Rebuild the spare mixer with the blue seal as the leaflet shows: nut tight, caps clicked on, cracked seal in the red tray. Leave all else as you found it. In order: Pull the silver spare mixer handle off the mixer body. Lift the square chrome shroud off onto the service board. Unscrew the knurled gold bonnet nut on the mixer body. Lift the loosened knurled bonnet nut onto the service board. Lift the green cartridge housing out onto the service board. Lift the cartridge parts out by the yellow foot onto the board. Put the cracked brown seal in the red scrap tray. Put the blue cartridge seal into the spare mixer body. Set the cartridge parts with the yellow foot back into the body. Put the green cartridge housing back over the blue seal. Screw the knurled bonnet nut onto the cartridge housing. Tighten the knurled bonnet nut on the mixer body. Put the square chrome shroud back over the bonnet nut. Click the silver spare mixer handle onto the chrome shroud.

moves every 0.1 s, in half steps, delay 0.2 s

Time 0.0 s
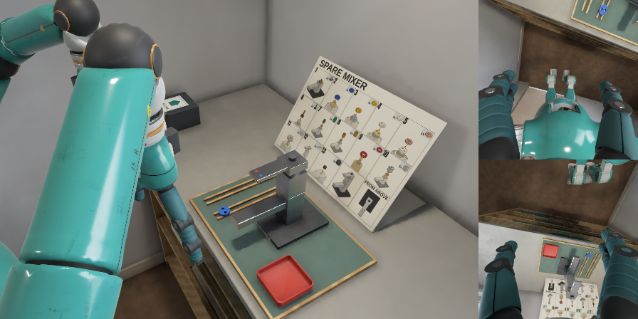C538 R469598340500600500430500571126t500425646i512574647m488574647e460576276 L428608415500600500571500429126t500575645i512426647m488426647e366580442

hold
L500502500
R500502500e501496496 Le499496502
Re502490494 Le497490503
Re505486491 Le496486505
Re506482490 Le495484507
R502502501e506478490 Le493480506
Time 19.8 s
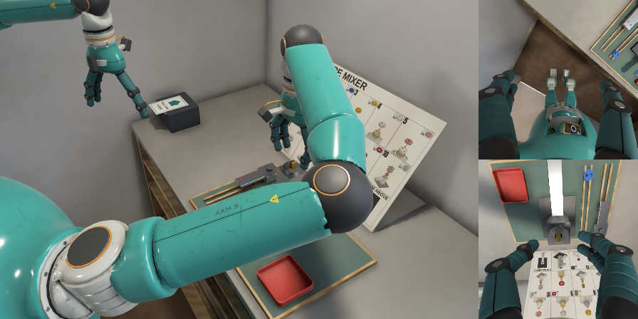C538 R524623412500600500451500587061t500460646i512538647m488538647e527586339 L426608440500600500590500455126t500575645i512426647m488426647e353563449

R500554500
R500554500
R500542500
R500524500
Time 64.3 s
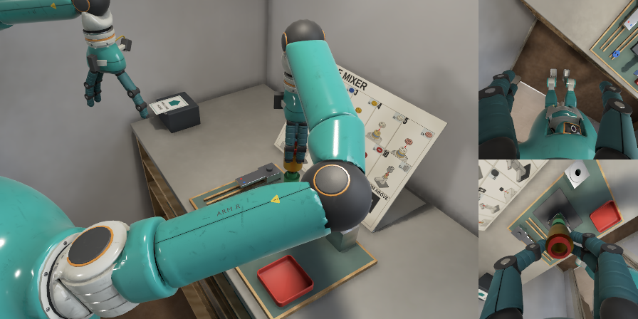C538 R524619412500600500491500400032t500476645i512525646m488524646e527586341 L426608440500600500590500455126t500575645i512426647m488426647e353563449

R524502464500560500500
R533528453498582499500
R533542453498596499500
R528546460500602500500
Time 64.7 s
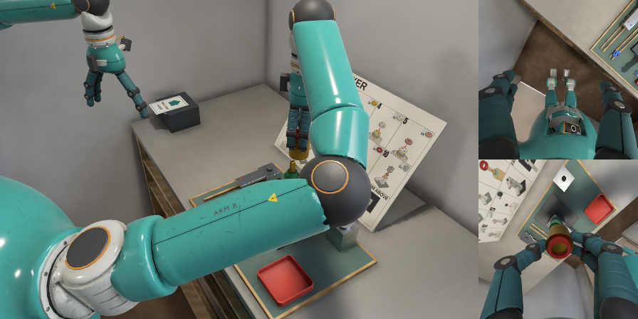C538 R527612408500600500465500406032t500476645i512525646m488524646e527584339 L426608440500600500590500455126t500575645i512426647m488426647e353563449

R524550466500604500500
R520550469500604500500
R519552473500604500500
R518554475500604500500
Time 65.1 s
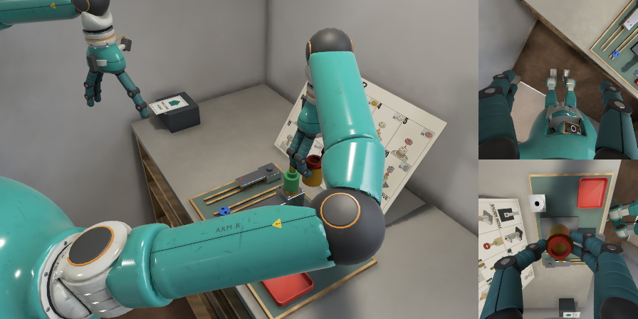C538 R533622398500600500410500456032t500476645i512525646m488524646e528587327 L426608440500600500590500455126t500575645i512426647m488426647e353563449

R516556476500604500500
R515560478500602500500
R514570480500602500500t500534484i500472488
R514578482500596500500
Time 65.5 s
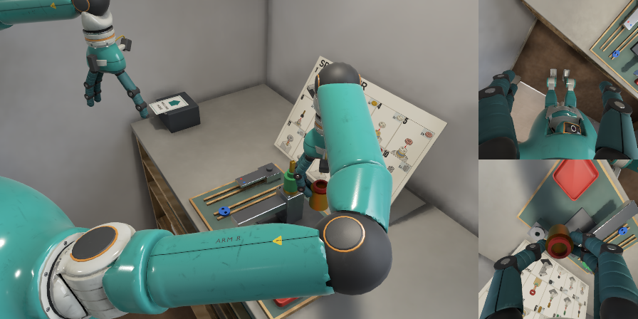C538 R537634393500600500405500532032t500476645i512525646m488524646e528589319 L426608440500600500590500455126t500575645i512426647m488426647e352563449

R510582485500566500500
R508578490500534500500
R504556495500514500500
R501530498
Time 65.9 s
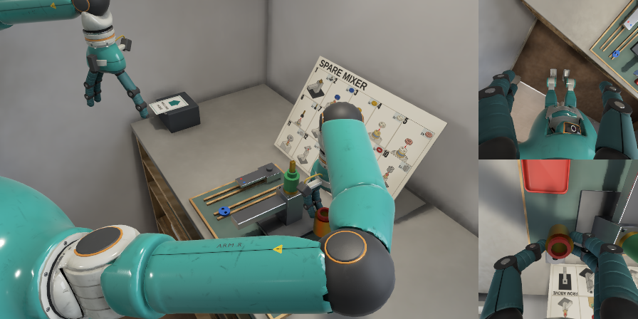C538 R540651389500600500444500583032t500476645i512525646m488524646e527591315 L426608440500600500590500455126t500575645i512426647m488426647e352563449

R498514499
R500508500
hold
R500500500
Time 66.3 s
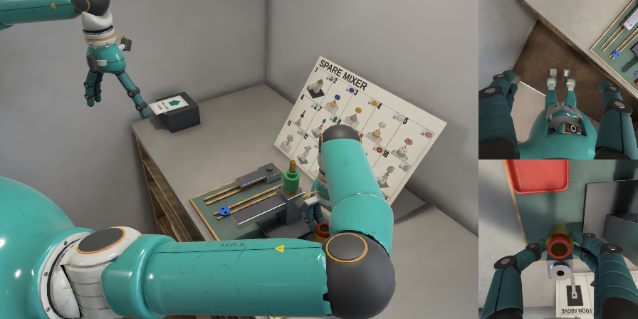C538 R540660388500600500450500586032t500476645i512525646m488524646e528592315 L426608440500600500590500455126t500575645i512426647m488426647e353563449

hold
hold
hold
R502516501
R504530501
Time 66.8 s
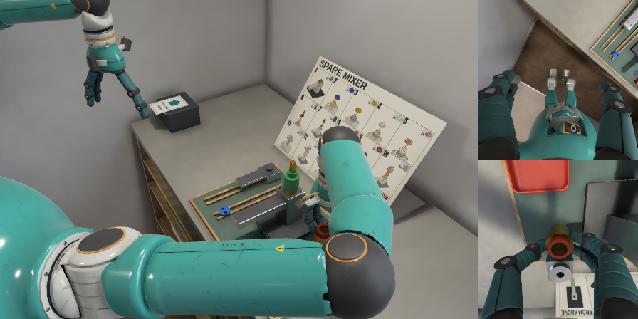C538 R541661388500600500450500586032t500476645i512525646m488524646e528592315 L426608440500600500590500455126t500575645i512426647m488426647e353563449

R502526501
R500514500t500526489i500478492m500478493
Rt500509497i500492498m500492498
Rt500499500i500501500m500501500
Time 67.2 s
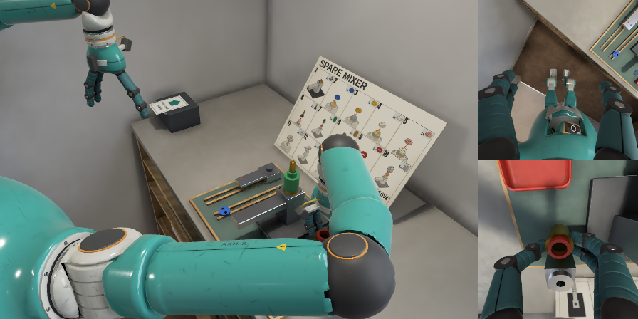C538 R541665388500600500450500586032t500476645i512525646m488524646e528593316 L426608440500600500590500455126t500575645i512426647m488426647e353563449

Rt500498500i500502500m500502500
Rt500498500i500503500m500503500
Rt500497500i500504500m500504500
Rt500494500i500506500m500506500
Ri500504500
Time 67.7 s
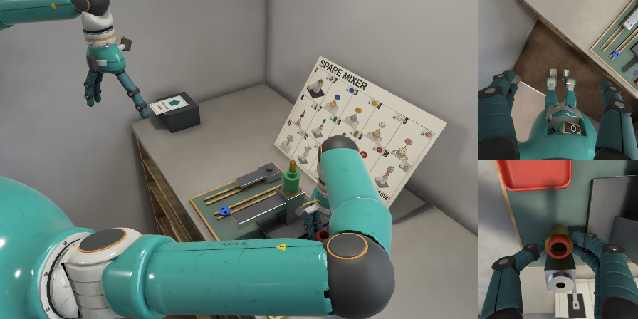C538 R541666388500600500450500586038t500472645i512527646m488527647e528593316 L426608440500600500590500455126t500575645i512426647m488426647e353563449

hold
hold
hold
hold
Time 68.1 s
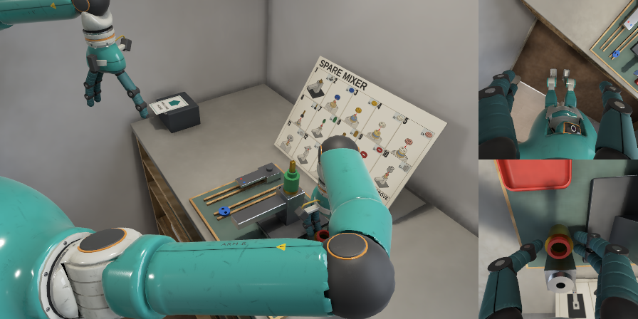C538 R541666388500600500450500586049t500467645i512532646m488532647e528593316 L426608440500600500590500455126t500575645i512426647m488426647e353563449

R500470500
R500438500t500503500i500497500m500496500
R497416503t500508499i500494499m500494499
R495408507t500503500i500497500m500497500
R490406515t500509498i500493499m500492499
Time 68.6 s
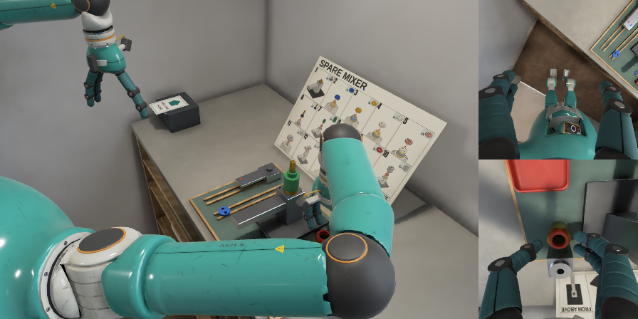C538 R541657388500600500450500586046t500468645i512531646m488531647e528592315 L426608440500600500590500455126t500575645i512426647m488426647e353563449

R482408523499502502500t500498501i500501501m500501501
R474412533
R468418543500500500500
R459430555e503490565
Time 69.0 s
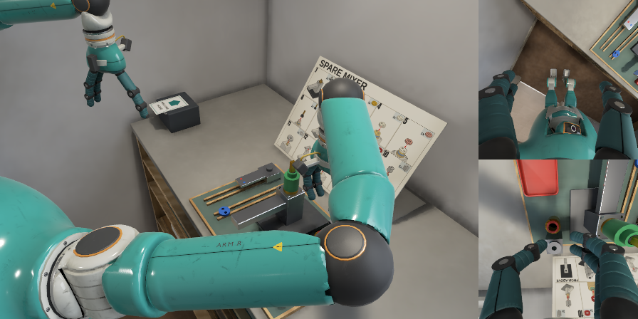C538 R538636392500600500450500587037t500473645i512527646m488527647e528590318 L426608440500600500590500455126t500575645i512426647m488426647e353563449

R455442562e499486570
R455462560e497490569
R459484555e495494562
R475500537
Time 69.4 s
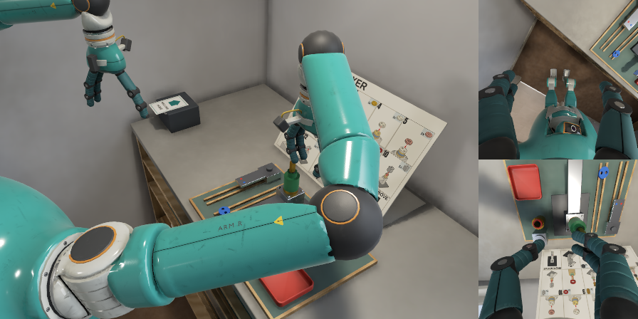C538 R529622404500600500450500587042t500470646i512529647m488529647e528588331 L426608440500600500590500455126t500575645i512426647m488426647e353563449

R486508518
R495510507
R499508504
hold
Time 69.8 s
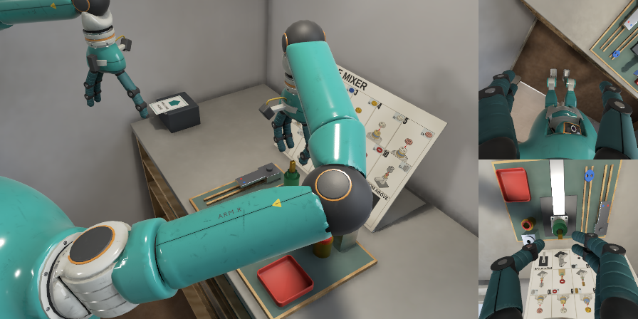C538 R524622411500600500450500587042t500470646i512529647m488529647e528588340 L426608440500600500590500455126t500575645i512426647m488426647e353563449

hold
hold
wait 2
R500512500
R500528500
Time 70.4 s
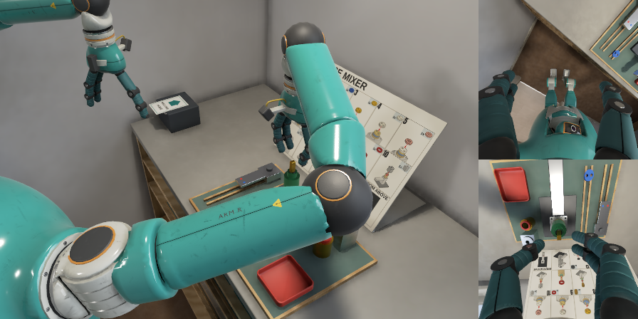C538 R524622411500600500450500587042t500470646i512529647m488529647e528588341 L426608440500600500590500455126t500575645i512426647m488426647e353563449

R500548500
R500560500
R500556500
R500542500
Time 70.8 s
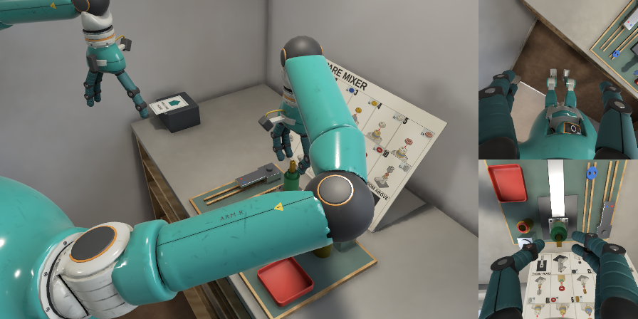C538 R524630412500600500450500587042t500470646i512529647m488529647e528590339 L426608440500600500590500455126t500575645i512426647m488426647e353563449

R500528500
R500520500
hold
hold
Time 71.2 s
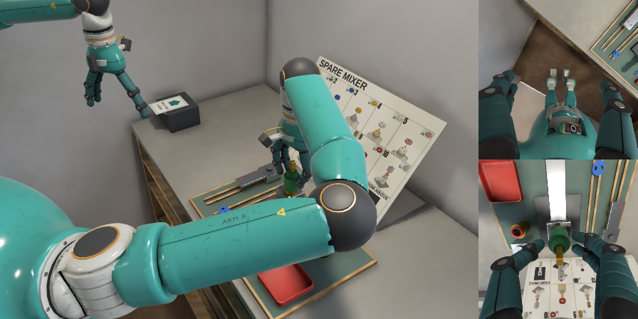C538 R524639411500600500450500587042t500470646i512529647m488529647e529593338 L426608440500600500590500455126t500575645i512426647m488426647e353563449

Rt500505500i500495500m500495500
Rm500494500
Rt500505500i500494500m500494500
Rt500505500i500494500m500494500
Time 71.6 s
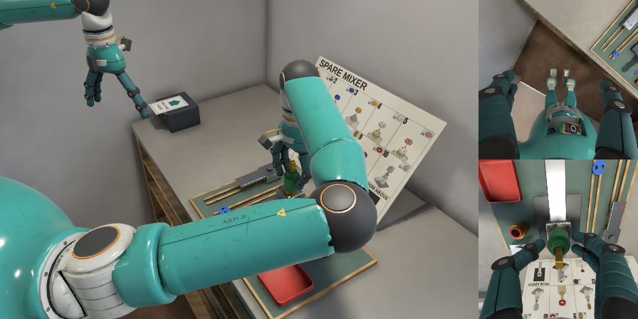C538 R524639411500600500450500587038t500472646i512527647m488527647e529593338 L426608440500600500590500455126t500575645i512426647m488426647e353563449

Rt500505500i500494500m500494500
Rt500501500i500494500m500498500
Rt500504499i500498499m500496499
Rt500508497i500495498m500494497
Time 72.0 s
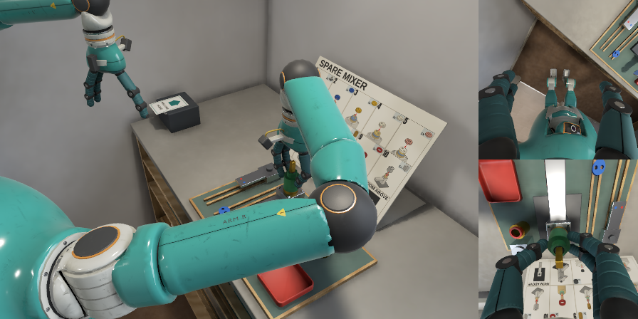C538 R524639411500600500450500587029t500476646i512521647m488522648e529593338 L426608440500600500590500455126t500575645i512426647m488426647e353563449

Rt500511496i500494497m500492497
Rt500509497i500495498m500494498
Ri500494498m500493498
hold
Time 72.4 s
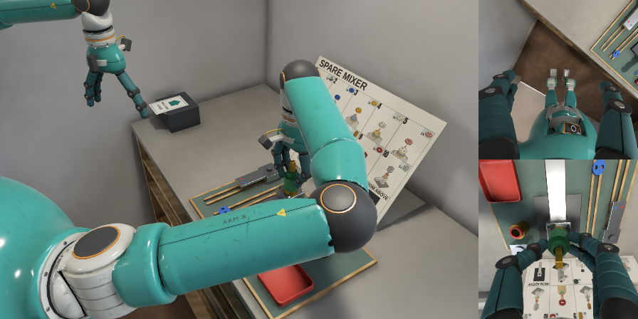C538 R524639411500600500450500587027t500477645i512521647m488521647e529593338 L426608440500600500590500455126t500575645i512426647m488426647e353563449

hold
R500480500
R500456500
R500434500
R500420500e491474512
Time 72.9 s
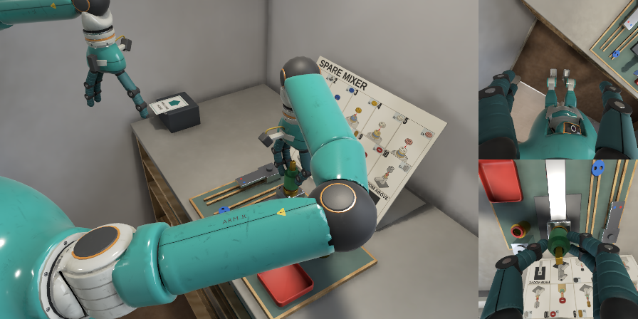C538 R524636411500600500450500587027t500477645i512521646m488521647e529593338 L426608440500600500590500455126t500575645i512426647m488426647e353563449

R500416500
R500420496
R501440487
R506470472
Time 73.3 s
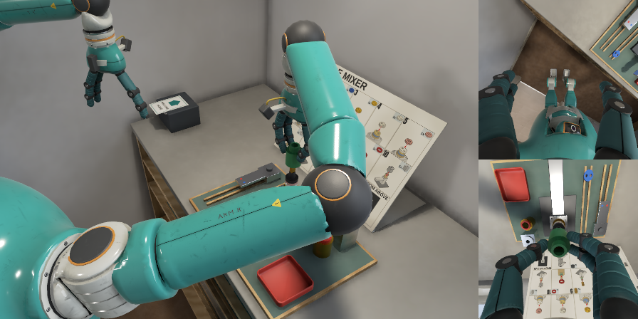C538 R524619411500600500450500587027t500477645i512521646m488521647e528588341 L426608440500600500590500455126t500575645i512426647m488426647e353563449

R511508449
R516540431
R515564427
R513578432
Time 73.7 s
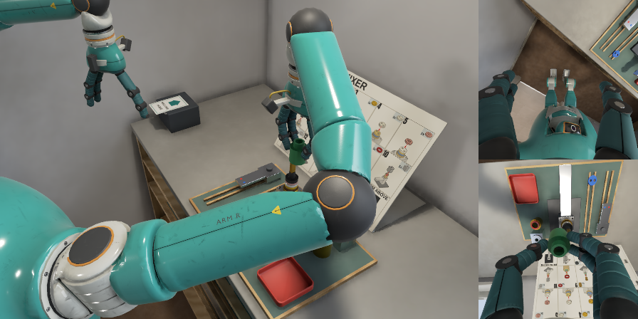C538 R526616403500600500450500587027t500477645i512521646m488521647e527586336 L426608440500600500590500455126t500575645i512426647m488426647e353563449

R512588440t500510497i500493498m500492498
R511594449t500511497i500492498m500491498
R510598459t500512496m500490497
R507600466
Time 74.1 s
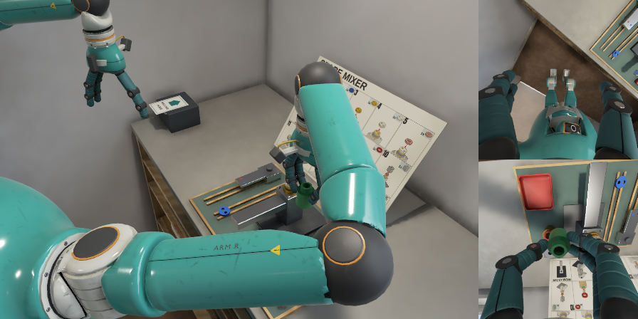C538 R529634389500600500450500587027t500477645i512521646m488521647e527589317 L426608440500600500590500455126t500575645i512426647m488426647e353563449

R505596476
R503584486
R502560494
R501534498
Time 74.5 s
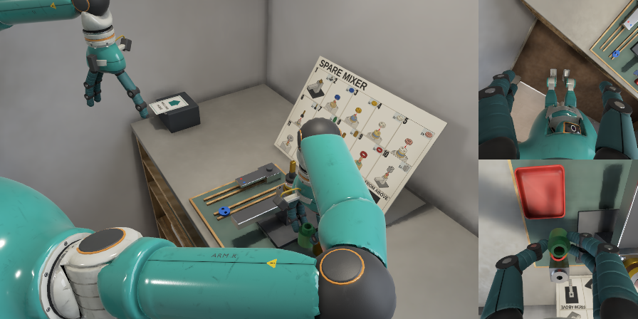C538 R530655382500600500450500587027t500477645i512521647m488521647e525590308 L426608440500600500590500455126t500575645i512426647m488426647e353563449

R500516500
R500508500
R500504500
hold
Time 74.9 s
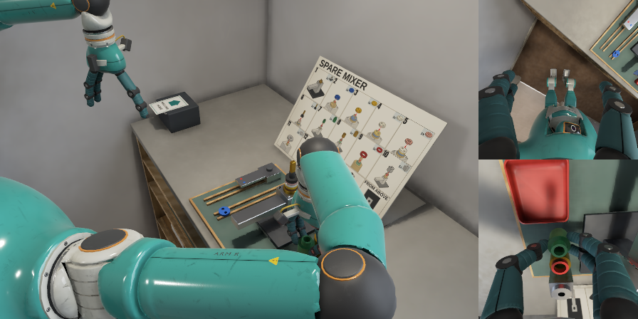C538 R530662382500600500450500587027t500477645i512521647m488521647e525591308 L426608440500600500590500455126t500575645i512426647m488426647e353563449

hold
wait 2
R500516500
R500530500
R500526500
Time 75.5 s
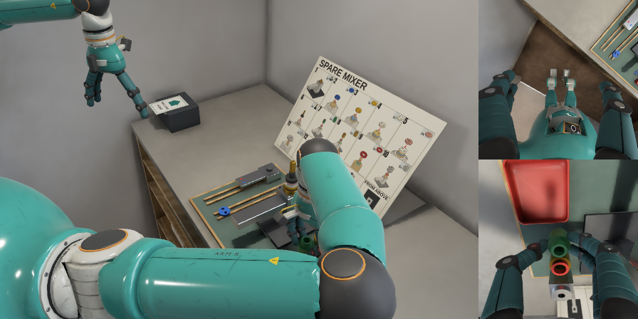C538 R530662382500600500450500587027t500477645i512521647m488521647e525591308 L426608440500600500590500455126t500575645i512426647m488426647e353563449

R500514500t500508498i500493498m500492498
Rt500503499i500498499m500497499
Rt500499500i500501500m500501500
Rt500498500i500502500m500502500
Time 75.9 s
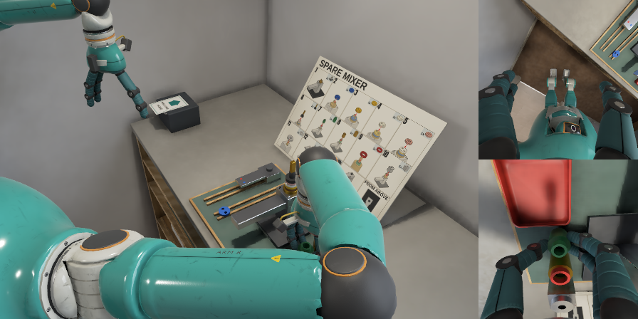C538 R530667382500600500450500587027t500477645i512521647m488521647e526591309 L426608440500600500590500455126t500575645i512426647m488426647e353563449

Rt500497500i500503500m500503500
Rt500496500i500504500m500504500
Rt500495500i500507500m500506500
Ri500505500
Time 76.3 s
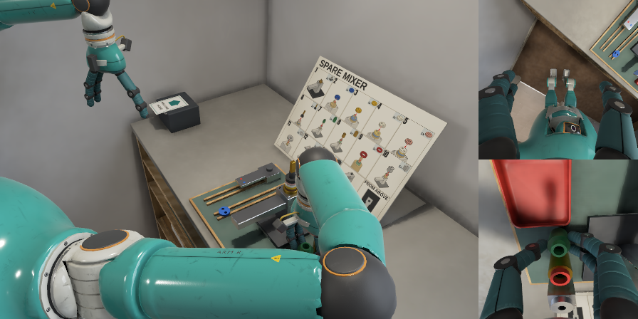C538 R530667382500600500450500587033t500474646i512523647m488524647e526591309 L426608440500600500590500455126t500575645i512426647m488426647e353563449

Rt500498500
hold
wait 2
R500470500
R500438500t500503500i500497500m500497500
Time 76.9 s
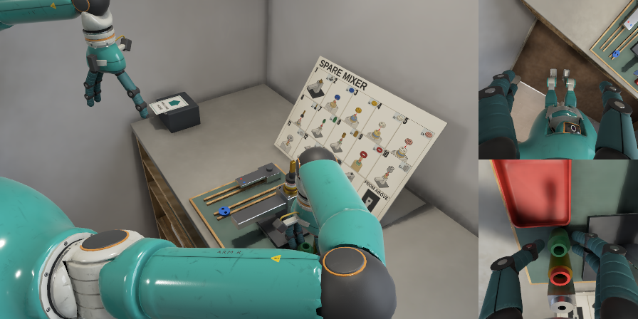C538 R530667382500600500450500587042t500470646i512529647m488529647e526591309 L426608440500600500590500455126t500575645i512426647m488426647e353563449

R499416504t500504499i500497499m500496499
R498406510t500503500i500498500
R497402520t500504499i500497499m500496499
R492404531t500500501i500499500m500499500
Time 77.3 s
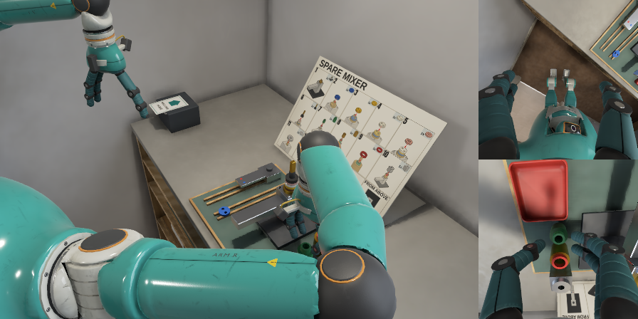C538 R530656382500600501450500587038t500472645i512527647m488528647e525590308 L426608440500600500590500455126t500575645i512426647m488426647e353563449

R490412543t500499500e513496556
R487418555m500501500e513494567
R487428568e511494583
R484442575i500501500m500501500e505492592
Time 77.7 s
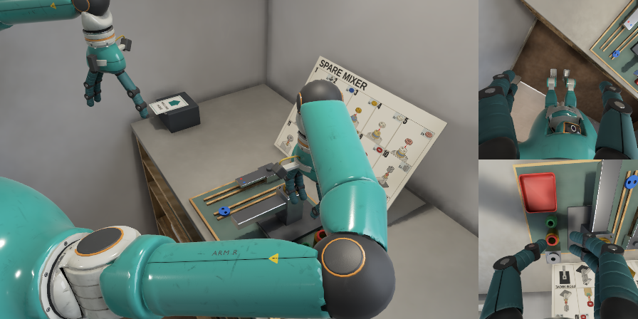C538 R529635389500600500450500587035t500474645i512525646m488525646e527589315 L426608440500600500590500455126t500575645i512426647m488426647e353563449

R483460577e500494588
R486480570
R491498546
R496508522
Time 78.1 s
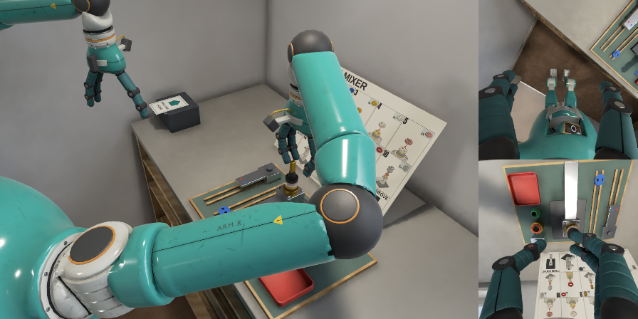C538 R525622404500600500450500587036t500473645i512526646m488526646e528588333 L426608440500600500590500455126t500575645i512426647m488426647e353563449

R499510508
R498506506
hold
hold
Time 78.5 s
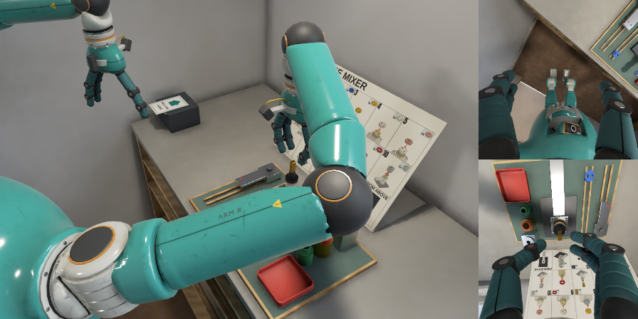C538 R524622411500600500450500587036t500473645i512526646m488526646e528588340 L426608440500600500590500455126t500575645i512426647m488426647e353563449

hold
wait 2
R500518500
R503538499
R503562499500502500500
